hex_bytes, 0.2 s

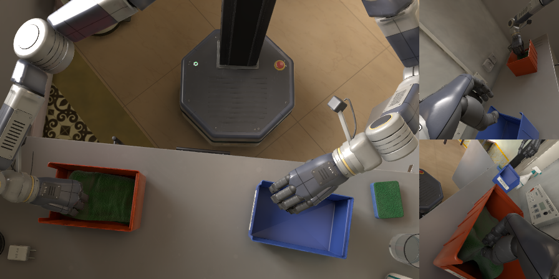R -333 994 47, 5 99 -11, 99 -6 -9, 4, tips 15 31 126, 21 50 125, 4 50 127, -13 47 121, -28 49 109. L 155 836 56, -32 93 -19, 81 38 46, 30, tips 15 -24 124, 21 -70 125, 4 -69 125, -13 -69 122, -28 -72 109. Camera 1067, 0 98 19, 100 0 0

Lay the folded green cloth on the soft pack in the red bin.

80B79385C8218007FCFFF800800800800800800800800800800800800800800800800800800800800800AF0800800800800800800800800800800800800800800800
